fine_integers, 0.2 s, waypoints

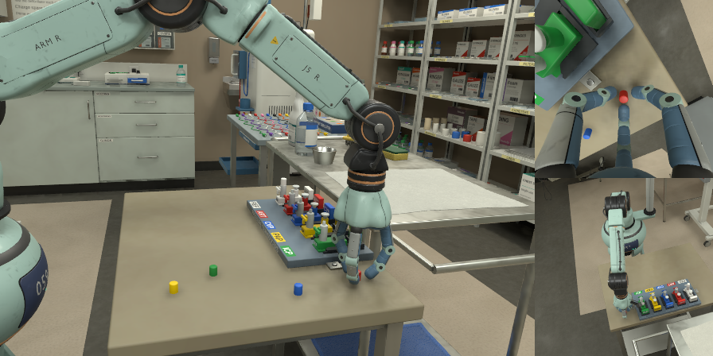R 601 -147 17, 0 -1 -100, 34 -94 1, 26, tips 0 -21 147, 18 11 147, -18 11 146. Base. Camera 262 -757 374, 26 92 -28, 96 -26 4
60086,-14683,1748,30809,5459,18,2564,0,-2055,14651,1775,1083,14670,-1821,1069,14635,0,0,0

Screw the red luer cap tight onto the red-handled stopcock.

60041,-14715,1797,30807,5459,25,1102,0,-1200,14656,1041,606,14685,-1190,647,14647,-8,2,1
